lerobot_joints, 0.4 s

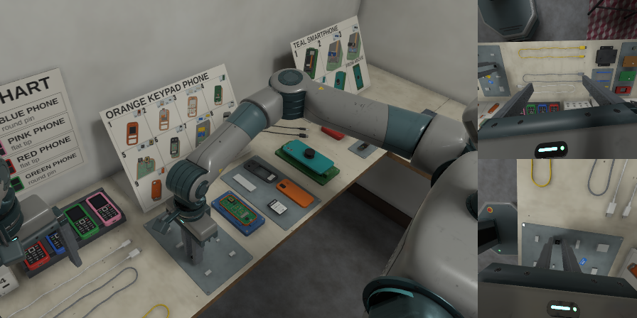R joints 90 0 -100 93 -91 80 10, 519 124 826, -1 0 -100, 99 -13 -1, 22. L joints 109 62 -96 99 101 -100 37, 576 429 1026, 0 0 -100, 0 100 0, 128. Torso joints 638. Base. Camera 134 476 1616, 44 -59 -67, -78 -63 4
{"right_j1.pos": 89.5, "right_j2.pos": 0.4, "right_j3.pos": -99.7, "right_j4.pos": 93.0, "right_j5.pos": -91.0, "right_j6.pos": 80.3, "right_j7.pos": 10.0, "right_grip.pos": 17, "left_j1.pos": 109.1, "left_j2.pos": 62.0, "left_j3.pos": -95.7, "left_j4.pos": 98.9, "left_j5.pos": 100.5, "left_j6.pos": -99.6, "left_j7.pos": 37.4, "left_grip.pos": 100, "t1.pos": 638.3, "forward.pos": 0.0, "left.pos": 0.0, "turn_left.pos": 0.0}

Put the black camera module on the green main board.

{"right_j1.pos": 89.3, "right_j2.pos": 0.4, "right_j3.pos": -99.9, "right_j4.pos": 93.0, "right_j5.pos": -91.3, "right_j6.pos": 80.1, "right_j7.pos": 10.2, "right_grip.pos": 17, "left_j1.pos": 109.1, "left_j2.pos": 62.0, "left_j3.pos": -95.7, "left_j4.pos": 98.9, "left_j5.pos": 100.5, "left_j6.pos": -99.6, "left_j7.pos": 37.4, "left_grip.pos": 100, "t1.pos": 638.3, "forward.pos": 0.1, "left.pos": 0.1, "turn_left.pos": 0.0}
